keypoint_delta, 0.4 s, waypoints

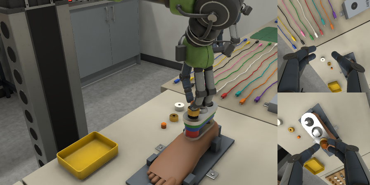R 117 297 519, 1 100 -4, 32 -4 -95, 19, tips 0 -19 145, 12 18 147, -12 17 147. L 261 273 798, 0 100 0, 27 0 -96, 40, tips 0 29 145, 12 -28 147, -12 -28 146. Base. Camera 464, -2 47 88, 100 4 0

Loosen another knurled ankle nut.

R506500500521500489460500509t500505499i500496499m500495499 L499500500502499496500499504t500500500i500499499m500499500 B500500500
